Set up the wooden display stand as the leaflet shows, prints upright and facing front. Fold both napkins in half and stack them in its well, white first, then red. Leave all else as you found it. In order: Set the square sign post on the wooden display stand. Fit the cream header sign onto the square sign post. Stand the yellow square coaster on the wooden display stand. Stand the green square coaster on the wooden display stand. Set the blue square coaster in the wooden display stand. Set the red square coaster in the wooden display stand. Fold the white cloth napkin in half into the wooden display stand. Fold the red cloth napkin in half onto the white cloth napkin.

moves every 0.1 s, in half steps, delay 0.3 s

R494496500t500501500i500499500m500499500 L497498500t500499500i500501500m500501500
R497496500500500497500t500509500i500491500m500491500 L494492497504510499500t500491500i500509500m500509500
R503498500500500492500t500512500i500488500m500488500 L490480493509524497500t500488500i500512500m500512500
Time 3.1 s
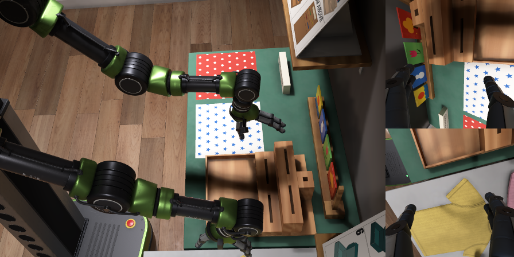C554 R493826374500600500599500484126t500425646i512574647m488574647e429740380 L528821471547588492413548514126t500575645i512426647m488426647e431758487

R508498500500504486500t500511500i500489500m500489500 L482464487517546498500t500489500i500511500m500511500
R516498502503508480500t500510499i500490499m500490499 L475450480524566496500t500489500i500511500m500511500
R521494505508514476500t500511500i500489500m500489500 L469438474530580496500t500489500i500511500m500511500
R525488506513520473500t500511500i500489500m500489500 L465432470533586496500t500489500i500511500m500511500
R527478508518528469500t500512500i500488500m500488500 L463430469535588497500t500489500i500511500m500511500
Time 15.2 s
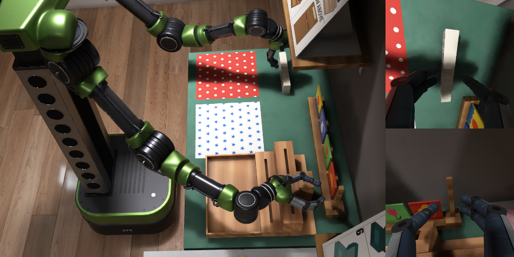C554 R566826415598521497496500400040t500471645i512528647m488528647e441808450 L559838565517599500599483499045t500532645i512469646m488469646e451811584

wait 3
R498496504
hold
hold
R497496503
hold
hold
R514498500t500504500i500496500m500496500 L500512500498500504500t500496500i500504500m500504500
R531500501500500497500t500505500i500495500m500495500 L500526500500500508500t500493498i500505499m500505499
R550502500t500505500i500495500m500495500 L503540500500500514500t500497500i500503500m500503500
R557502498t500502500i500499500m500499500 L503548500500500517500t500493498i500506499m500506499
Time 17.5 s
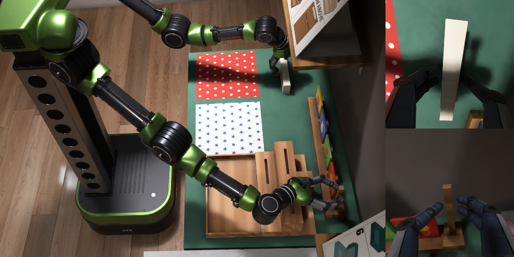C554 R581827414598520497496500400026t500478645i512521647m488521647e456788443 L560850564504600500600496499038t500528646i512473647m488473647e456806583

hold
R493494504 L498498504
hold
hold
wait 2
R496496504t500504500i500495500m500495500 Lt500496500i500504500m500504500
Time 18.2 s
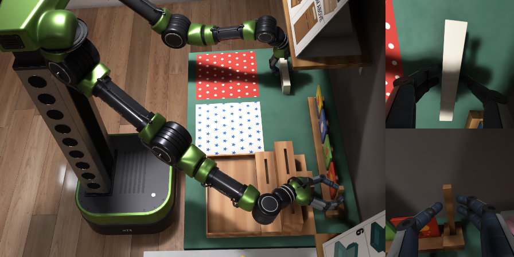C554 R581827414598520496496500400026t500478646i512521647m488521647e456789443 L560850564504600500600496499038t500528645i512473646m488473646e456806584

Rt500505500i500494500m500494500 Lt500495500i500505500m500505500
Rt500505500
Rt500505500i500494500m500494500 Lt500495500i500505500m500505500
Rt500505500i500494500m500494500 Lt500495500i500505500m500505500
Rt500505500i500494500m500494500 Lt500495500
Rt500501499i500499499m500498499 Lt500499500i500501500m500501500
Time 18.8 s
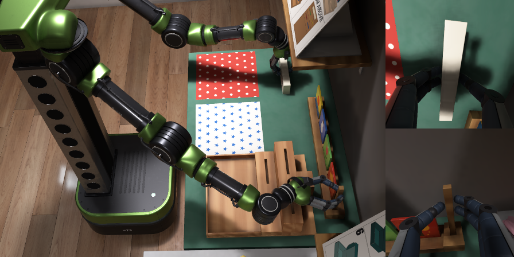C554 R581827414598520496496500400015t500483646i512515647m488515647e456789443 L560850564504600500600496499028t500523645i512478646m488478646e456806584

Rt500508496i500494497m500493497 Lt500492497i500506498m500506498
Rt500516492i500488494m500488494 Lt500485494i500512496m500512496
Rt500522489i500483492m500483492 Lt500479491i500517494m500517494
R496492504t500520490i500484493 L497496500
R496478504t500519491 L496480501i500517494m500517494
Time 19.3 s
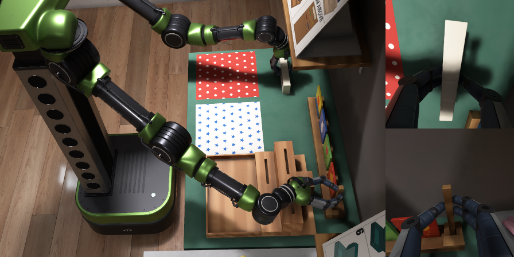C554 R581827414598520496496500400009t500486645i512512646m488512647e456789443 L560850564504600500600496499022t500519645i512480646m488480646e456806584

R496462504 L493458501
R494444506 L477430499502498496500
R490430507 L456408498500498492500
R474414519499500501500 L429400496500496489500
R457398533500500503500 L411400497500494489500
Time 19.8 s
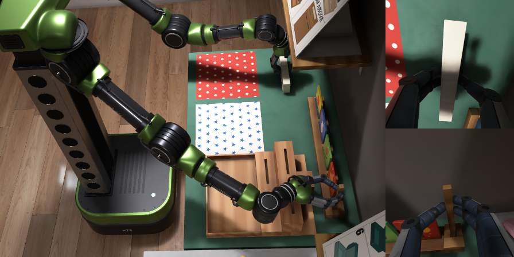C554 R581823414598520496496500400008t500487644i512512646m488512647e454792445 L559845564504600500600496499021t500519644i512480646m488480646e456806583

R439394555500500506500 L397408496500494489500
R429396573500498506500 L391412499500494489500
R422412592500498506500 L388418499500496489500
R420428604 L390422500500496489500
R418448614500500503500 L401430501500496492500
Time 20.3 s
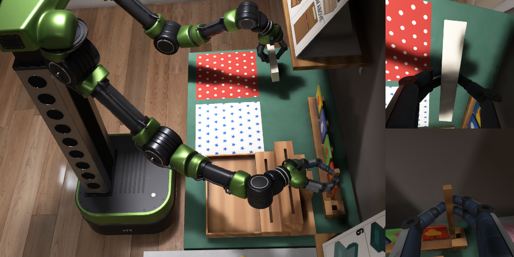C554 R573805421597524497496500400008t500487644i512512646m488512647e446806451 L543826563513599500599487502021t500519644i512480646m488480646e445815583

R417462621500500503500 L419440500500496494500
R417474624500498503500 L441454501500498494500
R419484627 L458468502500498497500
R421494628 L472478502
R421500628 L480484502
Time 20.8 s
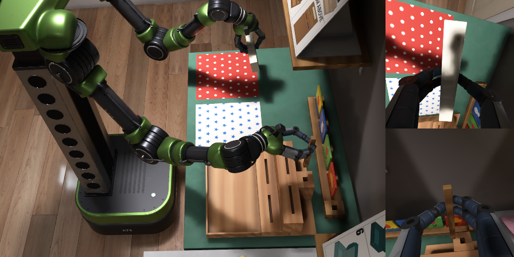C554 R557794443596527497497500400008t500487644i512512646m488512647e434819464 L525812563520598501598480505021t500519644i512480646m488480646e437820582

R421504628 L486488503
R424508628 L490492501
R424512628 L493494501
R424516628
R422520627
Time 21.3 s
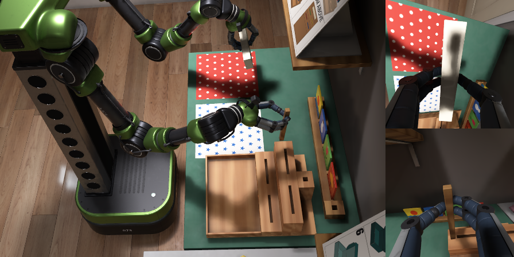C554 R541794469596527497497500400008t500487644i512512646m488512647e420828477 L520809563520598501598480505021t500519644i512480646m488480646e436821582

R425522624
R431520616500498497500 L497498500500500497500
R440518602
R452516580500498497500
R463512557 L499498501500500500500
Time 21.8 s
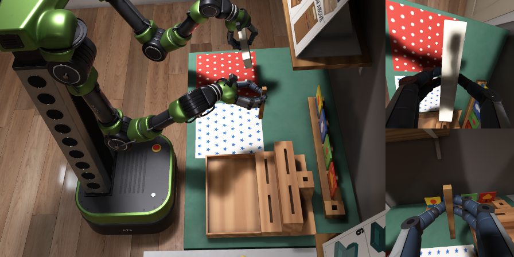C554 R527799495596527497497500400008t500487644i512512646m488512647e402833486 L520809563520598501598480505021t500519644i512480646m488480646e436821582

R475508538
R482504525
R488502517
R491500511t500518492i500484493m500483492
hold
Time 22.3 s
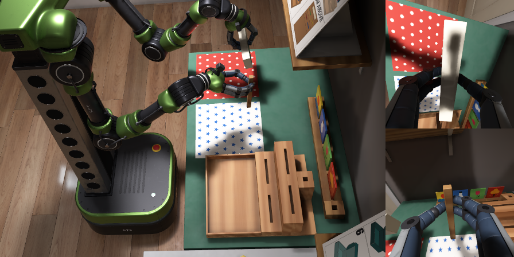C554 R520801507597526498498500400008t500487644i512512646m488512647e393834488 L520809563521598501598479505021t500519644i512480646m488480646e436821582

hold
hold
R499498501
hold
R500500500
R501502499 Lt500482493i500518493m500518493
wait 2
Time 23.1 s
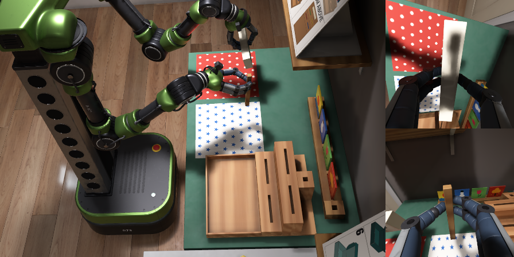C554 R519801508597526498498500400008t500487644i512512646m488512646e392834488 L520809563521598501598479505021t500519644i512480646m488480646e436821582

hold
R497498500
B500496500
B500487500
B500475500
B500464500
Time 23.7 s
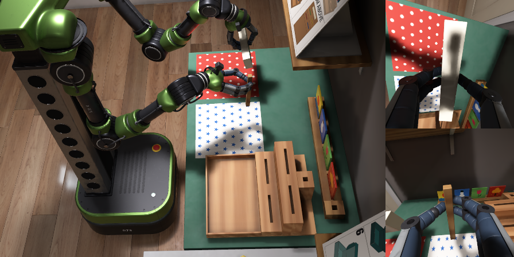C554 R519802508597526498498500400008t500487644i512512646m488512646e392834487 L520809563521598501598479505021t500519645i512480646m488480646e436821581

B500455500
B500447500
B500441500
B500437500
B500434500
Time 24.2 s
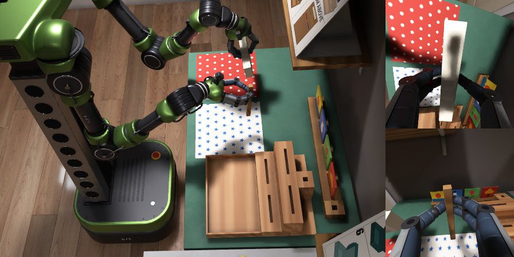C554 R519802491597526498498500400008t500487644i512512646m488512646e392834468 L520809546521598501598479505021t500519645i512480646m488480646e435821562

B500433500
B500434500
B500437500
B500441500
B500447500
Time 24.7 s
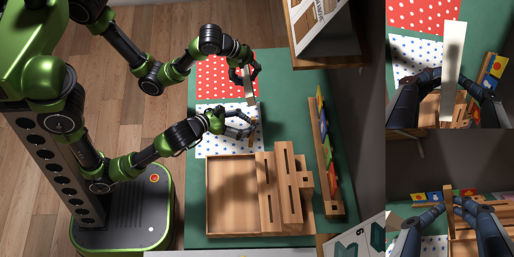C554 R518802457597526498498500400008t500487644i512512646m488512646e391834433 L519809512521598501598479505021t500519645i512480646m488480646e435821527

B500454500
Rt500517493i500483493m500482492 B500463500
B500474500
B500485500
hold
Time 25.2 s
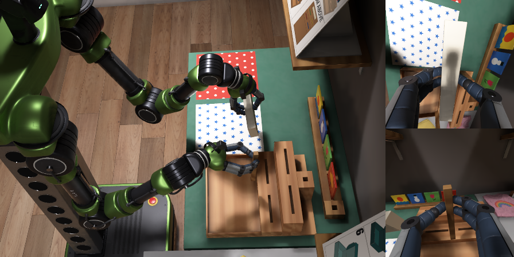C554 R518802428597526498498500400008t500486644i512512646m488512646e391834406 L519809483521598501598479505021t500519645i512480646m488480646e434821500

hold
hold
hold
hold
hold
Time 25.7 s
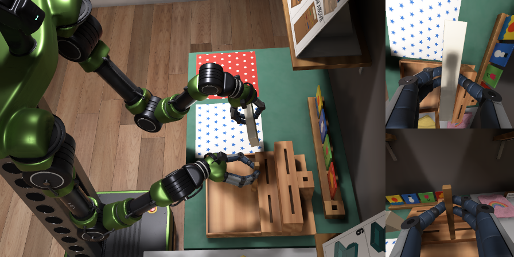C554 R518802423597526498498500400008t500486645i512511646m488511646e391834402 L519809478521598501598479505021t500519645i512480646m488480646e434821497

hold
hold
hold
R520494506 L510498499500498494500
R545488512 L523496498500496489500
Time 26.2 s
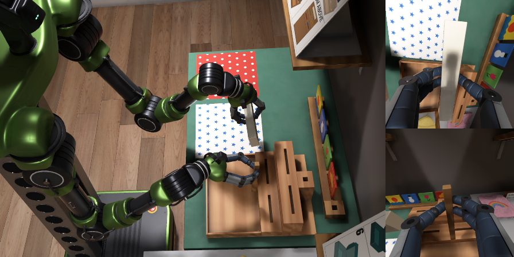C554 R518802423597526498498500400008t500486645i512511646m488511646e391834402 L519809478521598501598479505021t500519645i512480646m488480646e434821496

R583478520500502497500 L534496495502494484500
R611472529499504496500 L538496497503494483500
R631470536499506496500 L537498498502494484500
R636474538499506496500 L530496499500496486500
R624484534499506496500 L521498499500496489500
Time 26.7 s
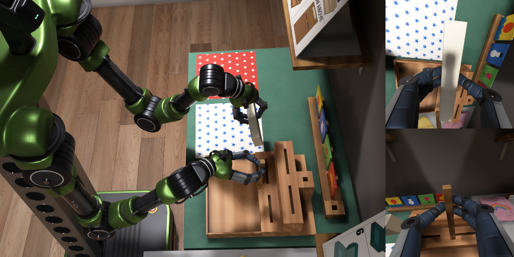C554 R526800425597525498498500400008t500486645i512511646m488511646e402833403 L523808477526596502596474507021t500519645i512480646m488480646e434821496

R607496528499504496500 L516496499500498492500
R582508519499504496500 L510496499502498493500
R559516513
R534520506 L501498499
R517518503 L500498500
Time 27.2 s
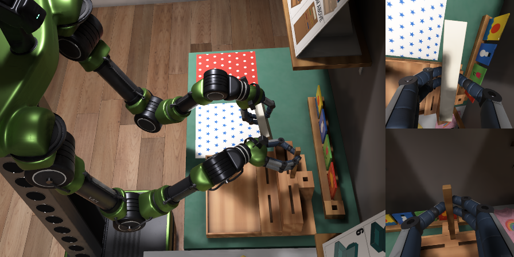C554 R552797431597522494494499400008t500486645i512511646m488511646e423827407 L529808477534594504593466510021t500519645i512480646m488480646e434821496

R504516502
R501510501
R499506501
hold
hold
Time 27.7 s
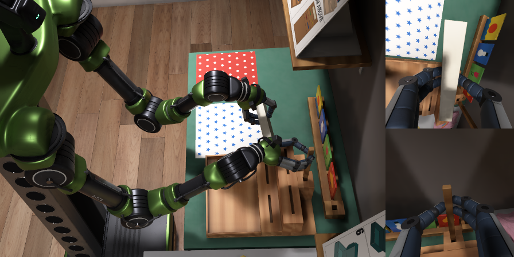C554 R559801432597521493493499400008t500486645i512511646m488511646e425826408 L530808477535593504593464510021t500519645i512480646m488480646e434821495

hold
hold
hold
R496498498 L497498500
L496498498t500483494
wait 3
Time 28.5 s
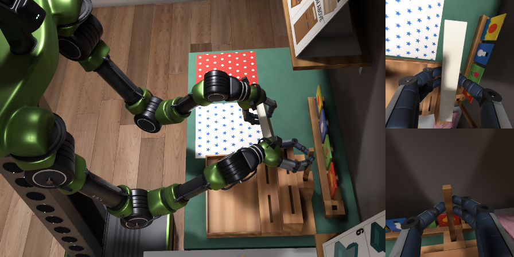C554 R559801432597521493493499400008t500486645i512511646m488511646e425826407 L530808477535593504593464510021t500519645i512481646m488481646e434821495

R499506501
R499512501
R499518501500502500500
R497520500
R497522500
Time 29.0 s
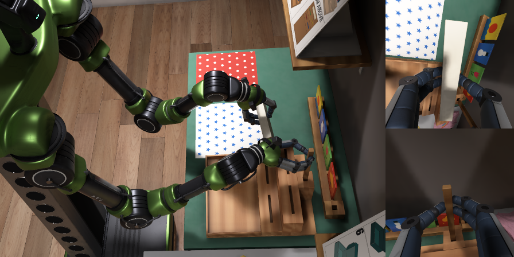C554 R559802432597522493493499400008t500486645i512511646m488511646e425826407 L530808477535593504593464510021t500519645i512481646m488481646e434821495

R497526500500500500500
R499530501
R497534500
R497536500
R497534500
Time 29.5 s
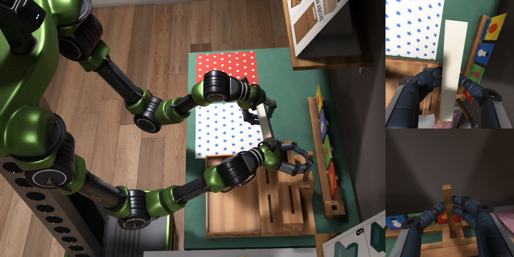C554 R559807432597522492492499400008t500486645i512511646m488511646e423827407 L530808477535593504593464510021t500519645i512481646m488481646e434821495

R497522500
hold
hold
hold
hold
